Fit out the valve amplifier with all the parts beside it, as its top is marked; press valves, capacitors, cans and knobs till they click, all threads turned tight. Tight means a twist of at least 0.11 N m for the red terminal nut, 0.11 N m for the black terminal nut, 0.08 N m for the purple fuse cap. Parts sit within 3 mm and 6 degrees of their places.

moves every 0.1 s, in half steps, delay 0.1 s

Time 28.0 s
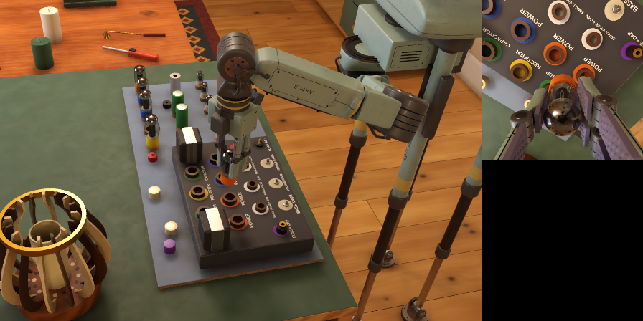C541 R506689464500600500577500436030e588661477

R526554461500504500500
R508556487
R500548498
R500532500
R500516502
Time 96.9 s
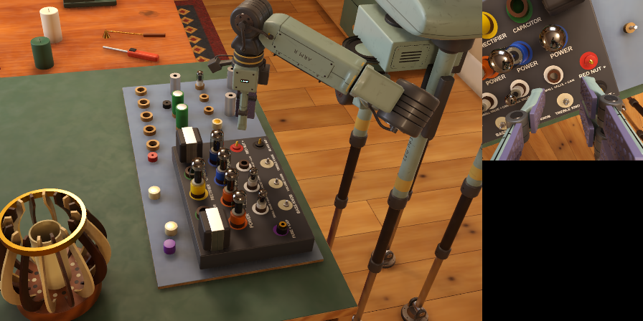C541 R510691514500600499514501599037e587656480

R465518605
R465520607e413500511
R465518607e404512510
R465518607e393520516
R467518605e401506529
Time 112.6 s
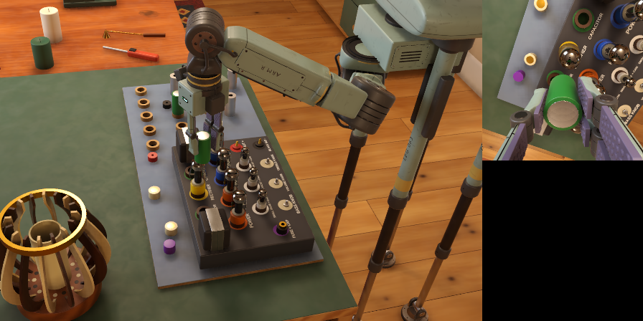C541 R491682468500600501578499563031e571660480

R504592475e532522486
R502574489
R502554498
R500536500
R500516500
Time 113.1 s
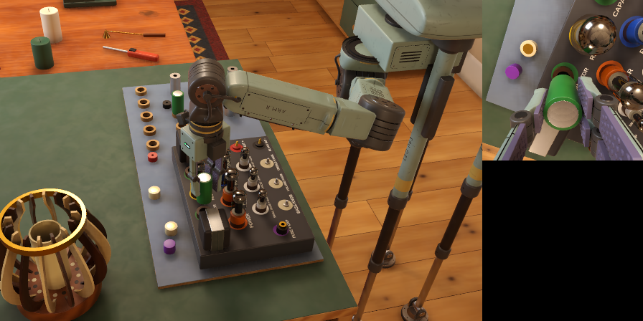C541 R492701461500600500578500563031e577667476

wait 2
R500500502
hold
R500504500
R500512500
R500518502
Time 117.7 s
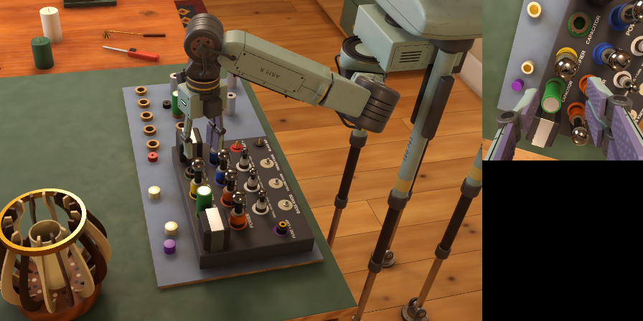C541 R489684476500600500582500557049e573658480

R474510610502524500500
R475516608500526500500
R476520610500530500500
R476520611502534500500
R474520612502536500500
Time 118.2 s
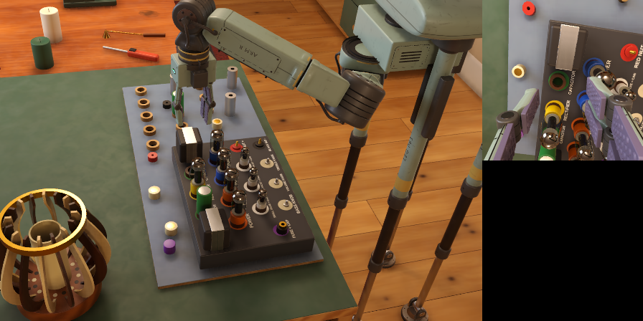C541 R483687505500600499593500536049e566657483

R475518608502534500500
R474520610502534500500
R475522608502530500500
R474524610500528500500
R475524608500524500500
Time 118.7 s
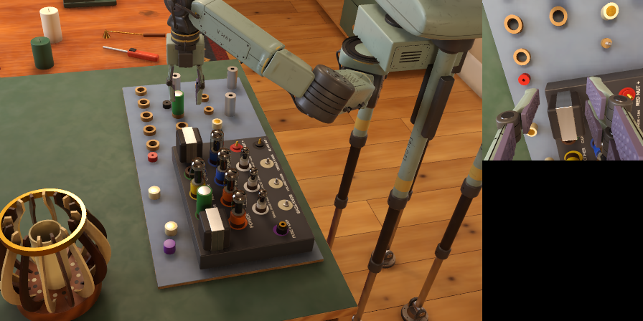C541 R476692533500600500600500507049e551658488

R475526608502520500500
R475530608502518502500
R476532601500514502500
R481536590500510500500
R484538572502506500500
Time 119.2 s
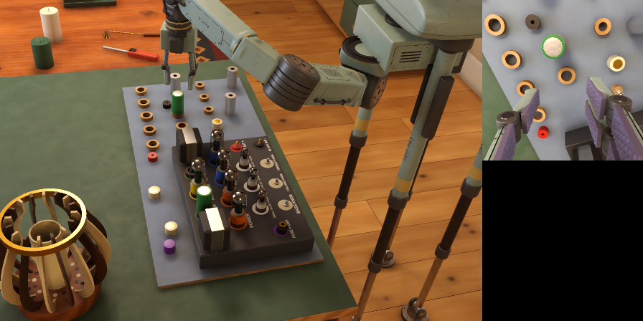C541 R470699560500600499600500491049e535659498

R488542551502504502500
R494536525
R497526509
R500516500500500500500
hold
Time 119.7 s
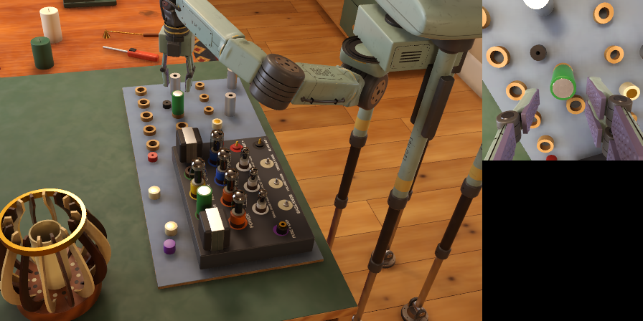C541 R468709569500600500599500489049e528663503

R500500500
hold
R500502500
R500512500
R500526500
R500538500
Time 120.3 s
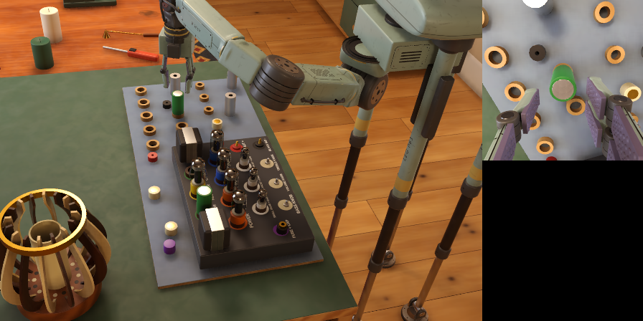C541 R468710569500600500599500489049e528664502

R500544500e499512494
R500542500
R500534500
R500524500
R500516500500500500460
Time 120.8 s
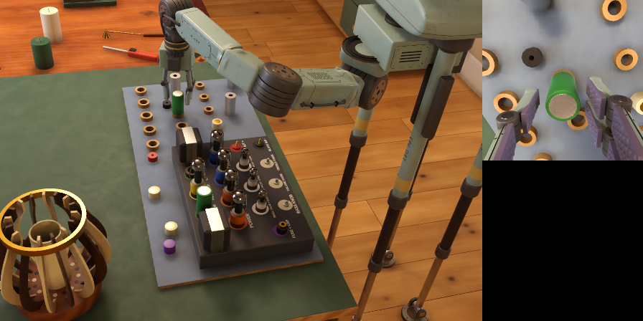C541 R468720569500600500599500489049e527667501

R500510500500500500460
R500506500500500500460
R500502500500500500460
R500500500500500500462
hold
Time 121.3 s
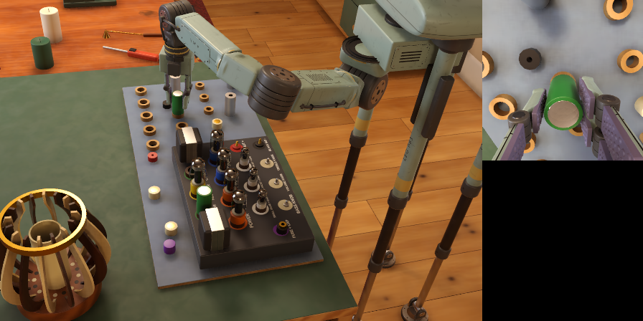C541 R468722569500600500599500489032e527668501

hold
hold
hold
R500486500
R502470498
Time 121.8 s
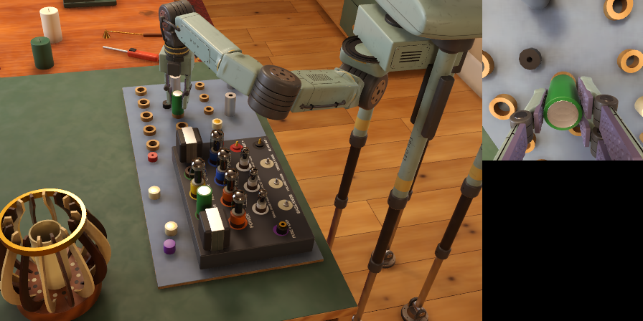C541 R468722569500600500599500489031e527668501

R504452487
R506438473
R509432448
R516434424
R519438408
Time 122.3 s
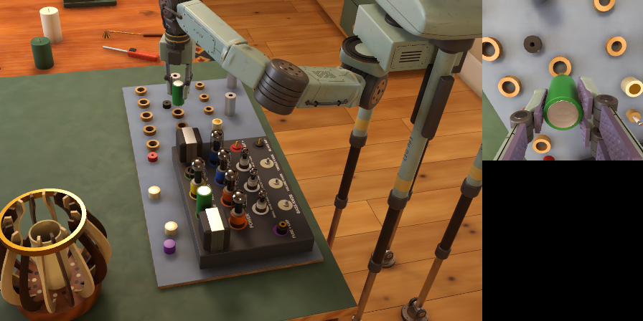C541 R470708562500600500599500489031e534662497

R520444401
R522450399
R521454397
R521456395
R521458393
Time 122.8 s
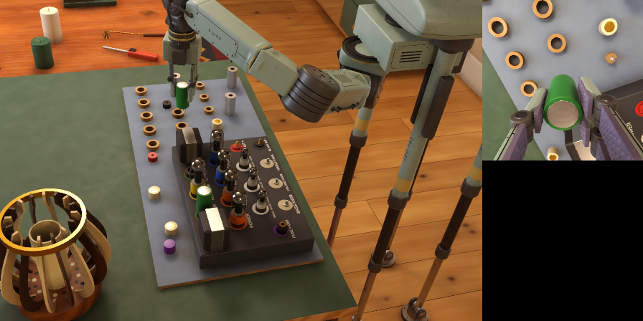C541 R475694536500600500599500489031e549660488

R523466393
R523472393
R522484391
R522498391
R520528403e549508480
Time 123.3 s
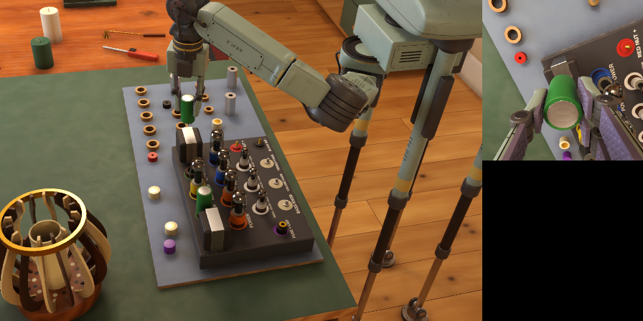C541 R481687509500600500599500489031e561662482

R515550422e550504484
R508562452e536512486
R504560477
R503548491
R502534500
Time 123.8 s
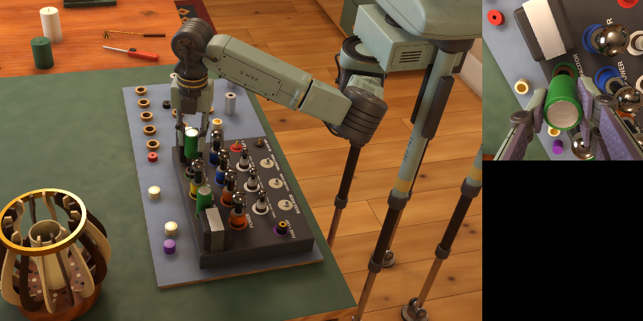C541 R484699494500600500599500489031e568665479

hold
R500506500
R500500500
hold
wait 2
R500508500
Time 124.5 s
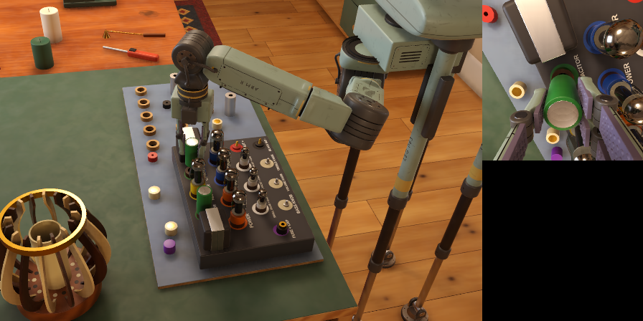C541 R484704494500600500599500489031e569667477

R500518500
R500518500
R500512500
R500506500
R500506500
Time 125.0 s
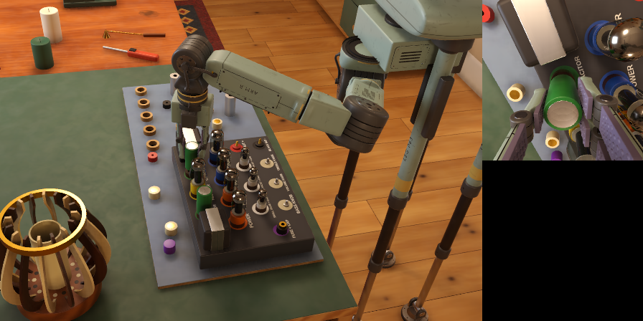C541 R484707494500600500599500489031e569669477

R500508500
R500512500
R500514500
R500518500
R500522500
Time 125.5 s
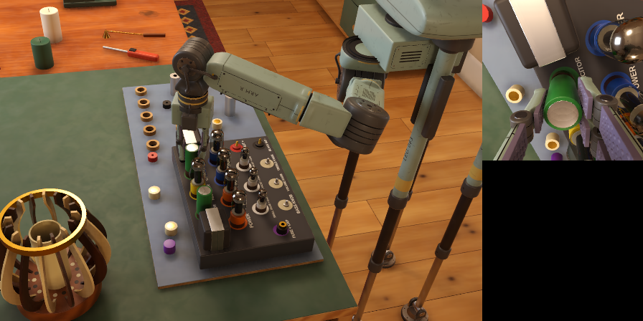C541 R484708494500600500599500489031e570669477

R500524500
R500528500
R500530500
R498530498
R498530498
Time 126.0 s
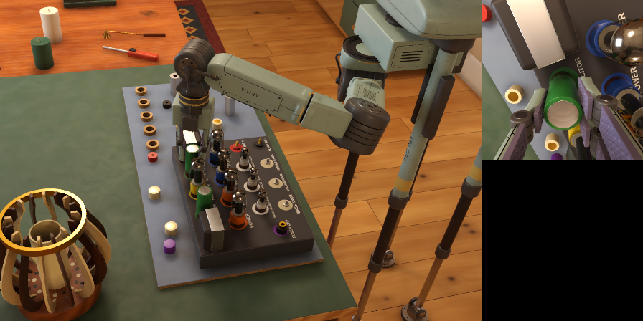C541 R484709494499600499599501489031e570670476

hold
hold
R500512500
R500504500
R500500500
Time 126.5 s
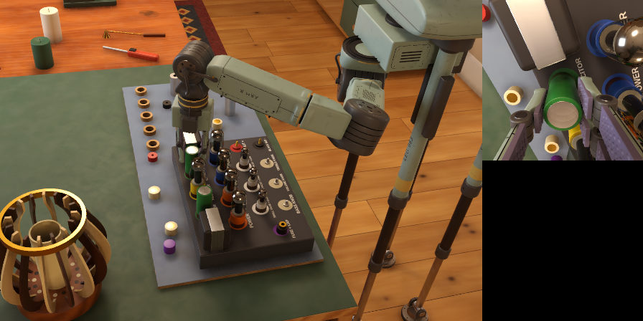C541 R484710494500600499599500489031e570670476

R500496500
hold
hold
R500496500500502500511
hold
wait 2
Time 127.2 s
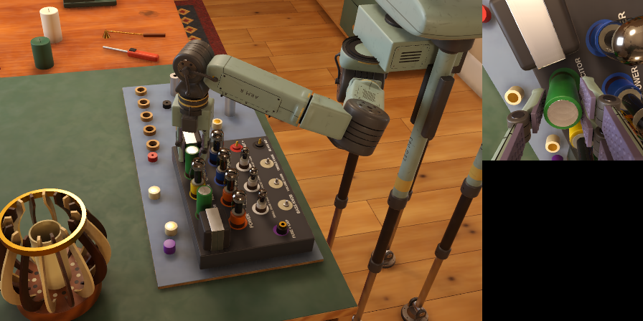C541 R484709494499600500599500488042e570670476

hold
hold
R500486500
R500470500502498500505
R500446502
R501432508500500500500
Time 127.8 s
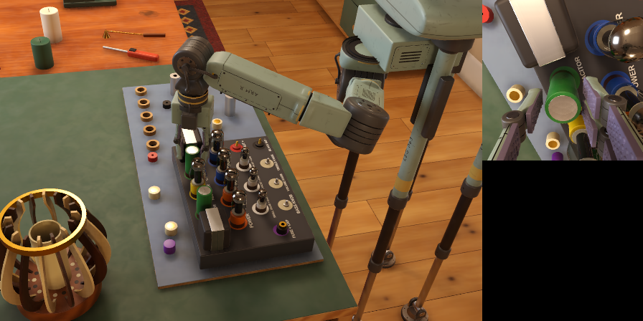C541 R484706494500600500599500488043e569668477

R507426531
R514436560
R523460587
R526486605
R529508613
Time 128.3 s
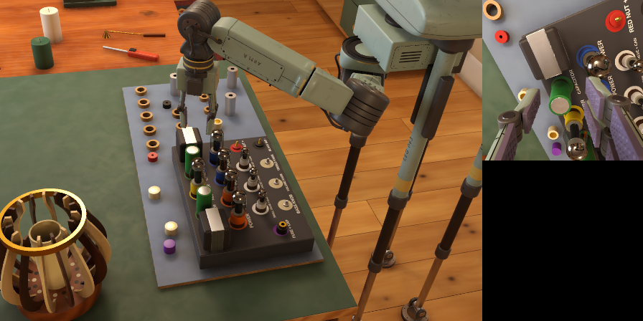C541 R487690508500600500599500488047e568659481

R529516615
R531520614e488480512
R529520615e481478517
R527522615e470484517
R527524615e449508513
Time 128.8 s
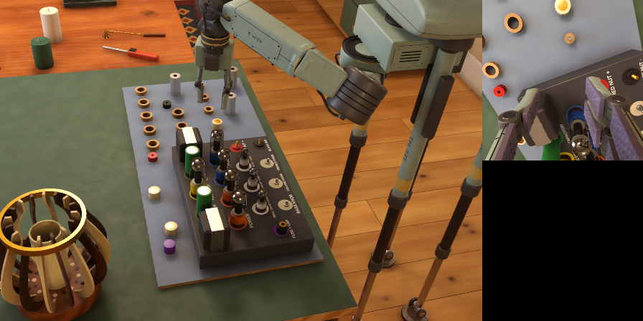C541 R495694537500600499599500488047e564654485

R529526613e442510516
R528530609e434516519
R528534605e429518524
R524538595e432516528
R519544576e435530523
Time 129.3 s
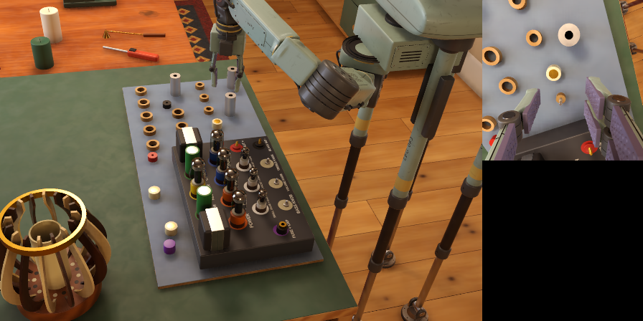C541 R502701562500600499599500488047e551657489

R513544553e448536515
R507540527
R504530512
R500516502
hold
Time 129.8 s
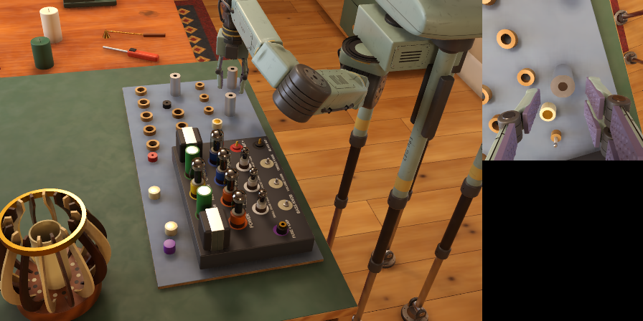C541 R505711574500600500599500488047e540662492

hold
hold
R500512500
R500526502
R500538502
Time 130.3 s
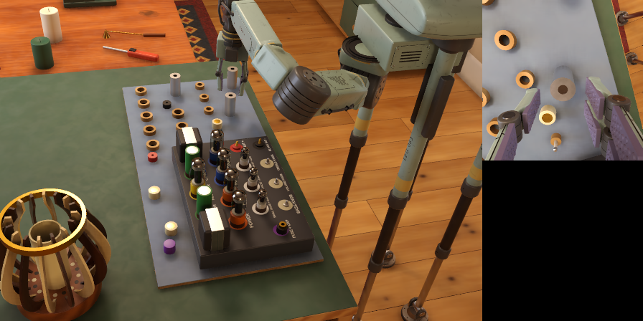C541 R505714574500600500599500488047e540664492

R498540500
R500536500
R500530500
R500522500
R500516500500500500460
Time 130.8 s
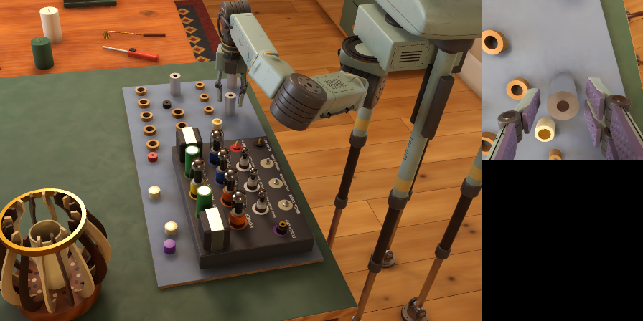C541 R504722574500600500599500488047e539667491

R500510500500500500460
R500506500500500500460
R500502500500500500460
hold
hold
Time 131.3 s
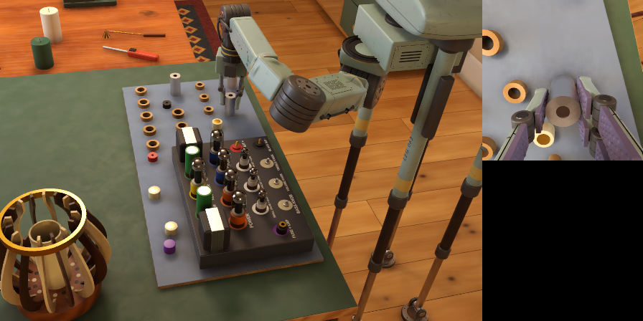C541 R505724574500600500599500488029e539668491

R500486498
R501472494
R504458477
R509452458500498500500
R511448433
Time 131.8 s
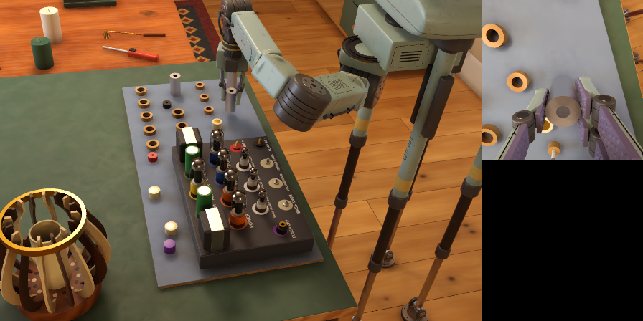C541 R505716570500600500599500489028e543666488

R514448414500496500500
R518452404500496498500
R519456397498494498500
R519460397498494498500e599486473
R519462395498492498500e602482479
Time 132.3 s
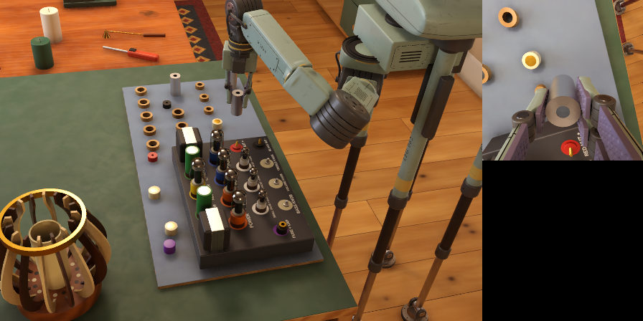C541 R510704546500600500600500493028e565667478

R521464395500490500500e604478489
R519466393500488500500e598482494
R519468393498490500500e583490496
R519468393498490498500e575488502
R518468391498488498500e574482508
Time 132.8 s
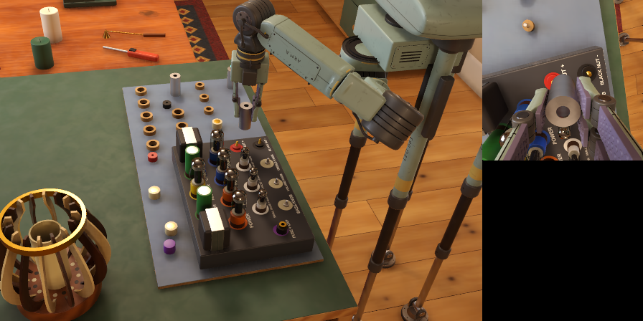C541 R515695519500600501600500502028e589664476

R520470391498488500500e560490508
R520472391498490500500e557486511
R518476391500492500500e551478516
R520478389498492500500e538486512
R519484393498494500500e527504504
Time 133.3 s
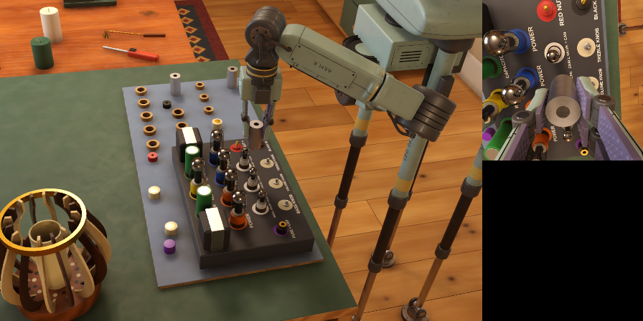C541 R519689494500600501600500510028e601660479

R519494395e516508499
R517504406498498498500e515500504
R512518427498498500500e517494507
R508532448498498500500e515500504
R504534473
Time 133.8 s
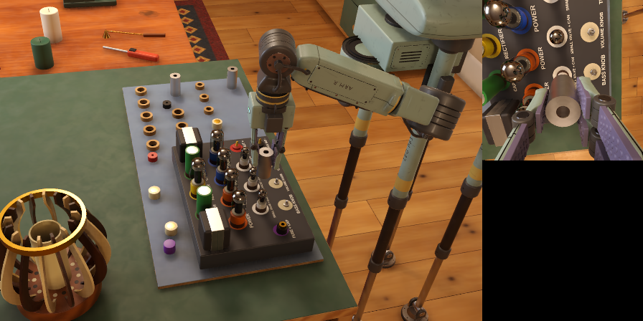C541 R524691469500600501599500513028e608661480

R499528492
R500516500
R500506500
hold
R498500500
hold
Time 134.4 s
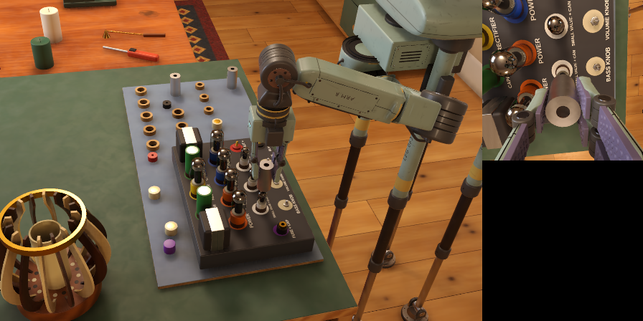C541 R524694468500600500599500513028e609663479

hold
R500512502
R500524502
R500538500
R500542500
R500542500
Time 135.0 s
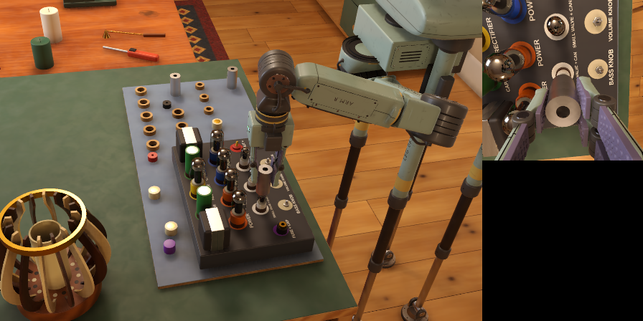C541 R524699468500600500599500513028e609665478

R500536500
R502528500
R500520500
R500514500
R500510500
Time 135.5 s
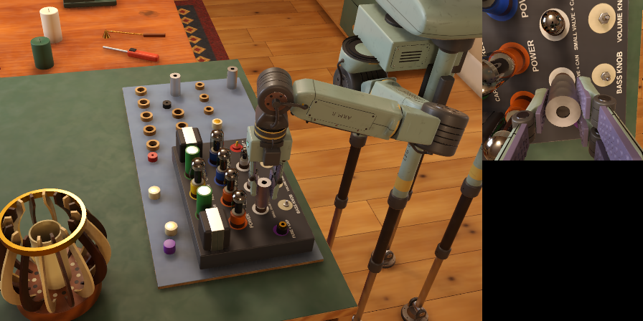C541 R524708468500600500599500513028e611670477

R500508500
R500506500
R500506500
R500504500
R500502500
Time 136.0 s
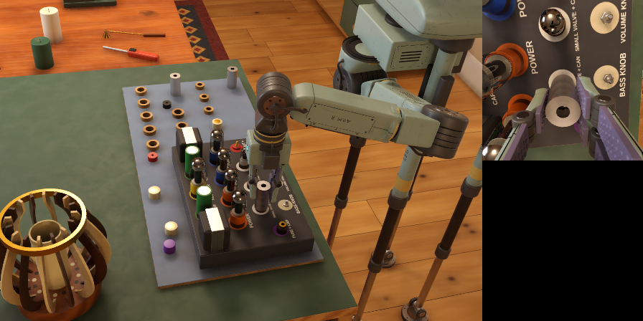C541 R524710468500600500599500513028e611670477

hold
hold
R500508500
R500514500
R500518500
R500518500
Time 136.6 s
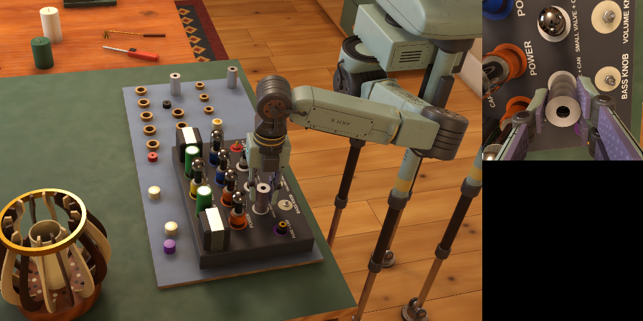C541 R524711468500600500599500513028e611671477

R500524500
R500528500
hold
hold
hold
